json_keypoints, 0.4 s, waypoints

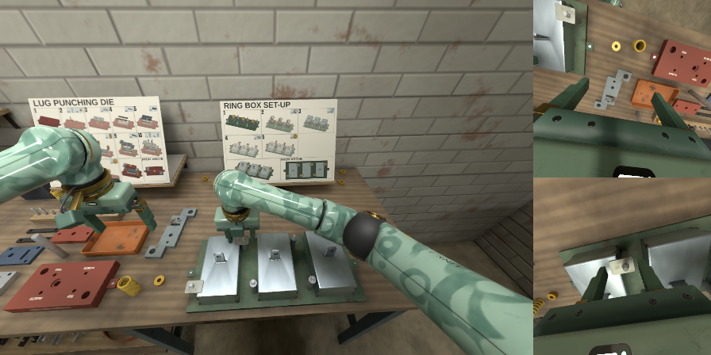R 432 56 81, 0 0 -100, 1 -100 0, 54. L 407 320 198, -1 1 -100, -1 100 1, 110. Base. Camera 138 -4 570, 76 -4 -65, -5 -100 0
{"right": {"points": [432.3, 55.9, 200.7, 431.9, 93.2, 80.8, 432.3, 19.5, 80.5]}, "left": {"points": [408.2, 318.6, 317.7, 406.0, 384.6, 198.2, 407.7, 254.6, 197.1]}, "base": [0.0, 0.0, 0.000]}

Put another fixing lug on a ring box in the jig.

{"right": {"points": [429.2, 21.6, 259.9, 428.1, 60.6, 140.1, 428.4, -16.2, 139.7]}, "left": {"points": [408.1, 318.3, 317.9, 405.9, 384.4, 198.5, 407.6, 254.4, 197.3]}}
